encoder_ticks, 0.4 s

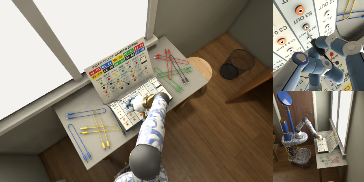R joints 29 32 -21 103 59 66 -127, 503 -213 101, 46 46 -76, 54 53 65, 17, tips 0 28 102, 11 -3 143, -9 -4 141. Torso joints 414. Base. Camera 264 -94 995, 30 -22 -93, -58 -82 1
2377,2413,1809,3215,2721,2798,602,17,0,28,102,11,-3,143,-9,-4,141,414,0,0,2048

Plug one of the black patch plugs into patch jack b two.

2377,2414,1810,3219,2723,2796,598,14,0,28,102,-7,-5,134,7,-5,133,414,0,0,2048
